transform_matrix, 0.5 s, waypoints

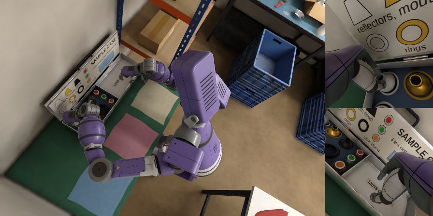R 485 -151 142, 0 0 -100, 98 20 0, 22, tips 15 21 124, 15 73 125, 6 44 74, -10 40 66. L 613 195 77, 0 0 -100, -88 -48 0, 8, tips 15 -31 124, 15 -63 126, 6 -45 63, -10 -43 56. Base. Camera 253 411 1175, -3 -45 -89, -87 -42 25
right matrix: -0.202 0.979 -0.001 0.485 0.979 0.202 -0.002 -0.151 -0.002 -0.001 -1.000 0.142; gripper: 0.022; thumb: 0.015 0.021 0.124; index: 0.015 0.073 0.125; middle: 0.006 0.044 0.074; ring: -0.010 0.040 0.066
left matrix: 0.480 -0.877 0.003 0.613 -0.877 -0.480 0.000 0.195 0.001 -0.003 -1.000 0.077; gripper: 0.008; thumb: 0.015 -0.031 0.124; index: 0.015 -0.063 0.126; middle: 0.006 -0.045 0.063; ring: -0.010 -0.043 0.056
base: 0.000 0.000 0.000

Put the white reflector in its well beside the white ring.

right matrix: -0.204 0.979 -0.001 0.485 0.979 0.204 -0.001 -0.151 -0.001 -0.001 -1.000 0.142; thumb: 0.015 0.022 0.124; index: 0.015 0.072 0.125
left matrix: 0.480 -0.877 0.003 0.614 -0.877 -0.480 0.000 0.195 0.002 -0.003 -1.000 0.066; gripper: 0.000; thumb: 0.017 -0.040 0.122; index: 0.016 -0.055 0.123
